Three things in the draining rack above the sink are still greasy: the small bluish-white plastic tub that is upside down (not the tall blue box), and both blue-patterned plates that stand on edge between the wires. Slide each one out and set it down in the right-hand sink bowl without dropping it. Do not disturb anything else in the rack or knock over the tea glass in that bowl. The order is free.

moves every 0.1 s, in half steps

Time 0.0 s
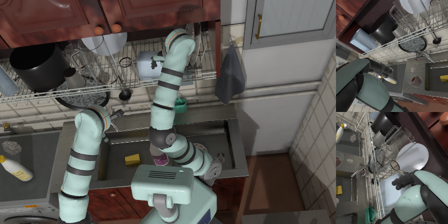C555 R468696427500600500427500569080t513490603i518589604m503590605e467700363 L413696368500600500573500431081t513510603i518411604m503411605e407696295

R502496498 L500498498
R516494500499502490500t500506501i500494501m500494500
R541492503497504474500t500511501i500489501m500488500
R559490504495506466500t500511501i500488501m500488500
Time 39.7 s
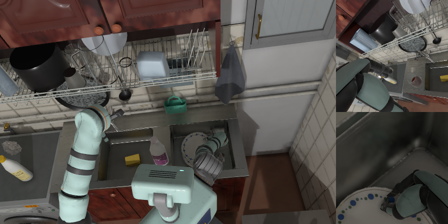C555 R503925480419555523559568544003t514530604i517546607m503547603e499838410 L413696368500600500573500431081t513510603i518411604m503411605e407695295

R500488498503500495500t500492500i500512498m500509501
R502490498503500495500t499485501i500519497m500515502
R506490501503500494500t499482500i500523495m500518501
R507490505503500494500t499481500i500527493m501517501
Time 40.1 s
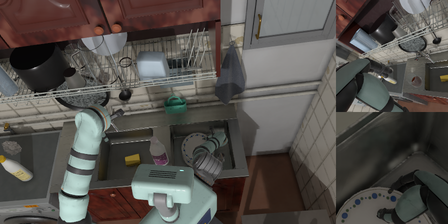C555 R504924481422557524561565545037t513516604i517567603m502563605e495838409 L413696368500600500573500431081t513510603i518411604m503411605e407695295

R511492509505500495500t500481500i500527493m501519500
R515492510505500493500t500484501i500518500m501522500
R519482509505500493500t500484500i500508504m500519500
R517468510505500493500t500488499
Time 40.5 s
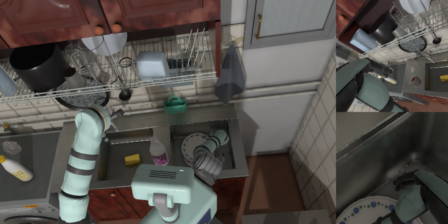C555 R508922483424560526564560548080t513495605i517590603m503587605e496838410 L413696368500600500573500431081t513510603i518411604m503411605e407695295

R507442507i500497503
R500416500i500500501
R493400493e419470513
R490392489t500499500e422460517
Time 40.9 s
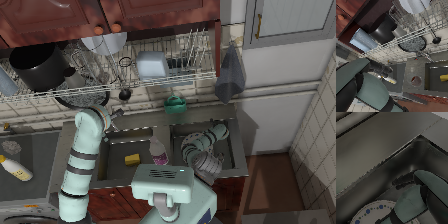C555 R508904483425561527565559548080t513490603i517588604m503590605e481834411 L413696368500600500573500431081t513510603i518411604m503411605e407696295

R496388482498496498500e434456519
R505388477494492497500
R516394468489486493500
R527400458485480490500
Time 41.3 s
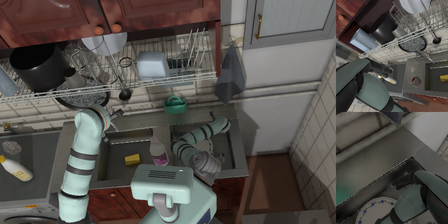C555 R510881477427566519565558549080t513489603i517588605m503590605e469824415 L413696368500600500573500431081t513510603i518411604m503411605e407696295

R536402451482476486500
R539406448480474485500
R541410446479474483500
R543410444479472483500
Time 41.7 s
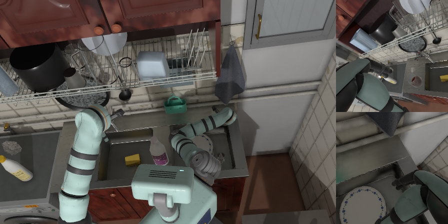C555 R519861466435576497563557553080t513490603i517588605m503590605e467815422 L413696368500600500573500431081t513510603i518411604m503411605e407696295

R539408446482474484500
R535404447486478484500
R528400450490482485500
R520396455496486486500
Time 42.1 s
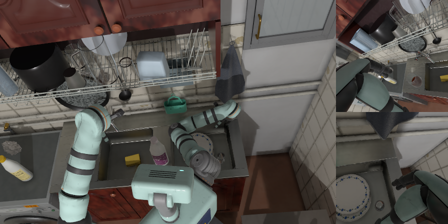C555 R526841455446582481562554557080t513490603i517588605m503590605e468807427 L413696368500600500573500431081t513510603i518411604m503411605e407696295

R512392458500488488500
R509390460505492489500
R503390463507494489500e498448518
R499388464509496491500e494440517
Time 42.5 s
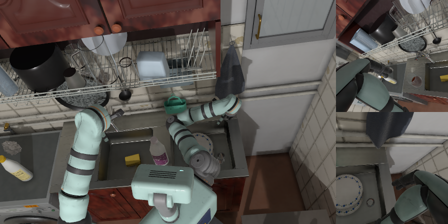C555 R527818447455588483563545563080t513490603i517588605m503590605e467796431 L413696368500600500573500431081t513510603i518411604m503411605e407696295

R496388468513500492500e492418515
R492388471517500494500e485404510
R490388471519502493500e488406504
R486388472520504495500e487408496
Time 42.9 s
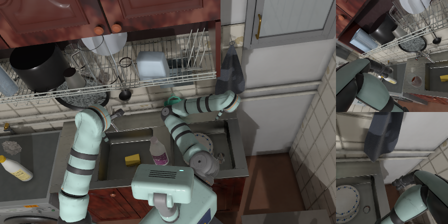C555 R525794441460591496566532568080t513490603i517588605m503590605e464777433 L413696368500600500573500431081t513510603i518411604m503411605e407696295

R484388474520504497500e485408490
R483388476522504497500e479408481
R481388478524504497500e476412473
R477388479524502497500e477418467
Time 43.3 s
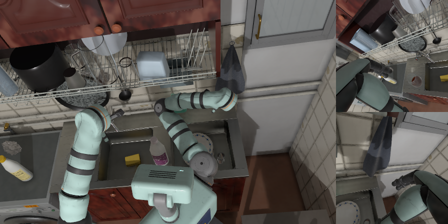C555 R521771438462592513569518570080t513490603i517588605m503590605e459757429 L413696368500600500573500431081t513510603i518411604m503411605e408696295

R473388481524500497500
R472390484522500499500
R468392486522498499500
R462392491522494499500
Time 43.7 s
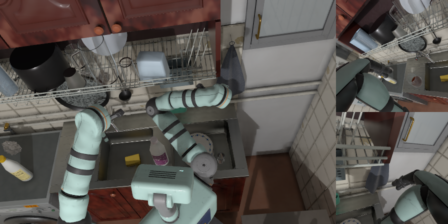C555 R514748436464589528569505572080t513490603i517588605m503590605e454742419 L413696368500600500573500431081t513510603i518411604m503411605e407695295

R457394496520490501500
R451396499519488504500
R444402506519482504500e477456436
R437408513517476504500
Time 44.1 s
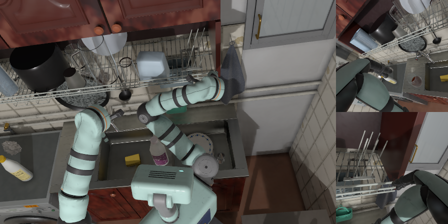C555 R503726437458584535560496580080t513490603i517588605m503590605e448730406 L413696368500600500573500431081t513510603i518411604m503411605e407696295

R430420522513470506500
R425432530509466507500
R422440535505464507500
R421446539505462507500
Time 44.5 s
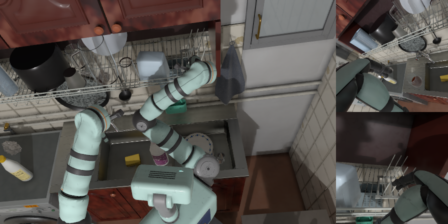C555 R486712444446580527538495592080t513490603i517588605m503590605e446722393 L413696367500600500573500431081t513510603i518411604m503411605e408696295

R421452541505464507500
R419458545505466507500
R422468549505472505500
R426478552503482506500e500508516
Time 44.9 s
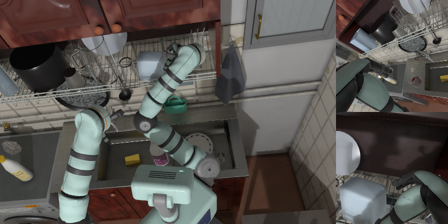C555 R469705454439577515516494598080t513490603i517588605m503590605e449718389 L413696367500600500573500431081t513510603i518411604m503411605e407696295

R431492556503490504500
R439502555
R462504533
R487500510
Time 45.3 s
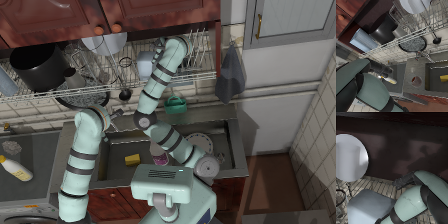C555 R458706464437577513513494599080t513490603i517588605m503590605e447722394 L413696368500600500573500431081t513510603i518411604m503411605e407696295

hold
hold
hold
hold
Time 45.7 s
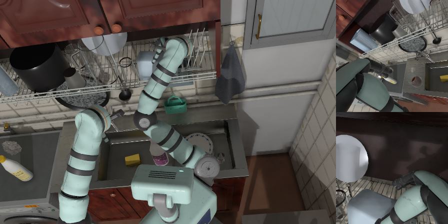C555 R458705463437576514514493599080t513490603i517588605m503590605e447722394 L414696367500600500573500431081t513510603i518411604m503411605e408695295

hold
hold
hold
hold
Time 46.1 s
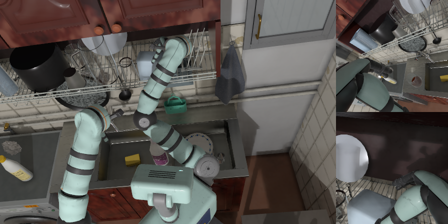C555 R458706464437577514514493599080t513490603i517588605m503590605e447722394 L413696368500600500573500431081t513510603i518411604m503411605e407696295

R503496494
hold
R498506498500502500500
R491522507500506500500
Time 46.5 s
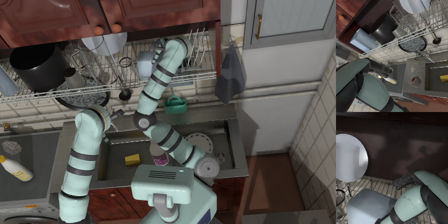C555 R458707464437576515515493599080t513490603i517588605m503590605e447723394 L414696367500600500573500431081t513510603i518411604m503411605e408695295

R489534510502506500500
R493538505
R498538500
R501536496
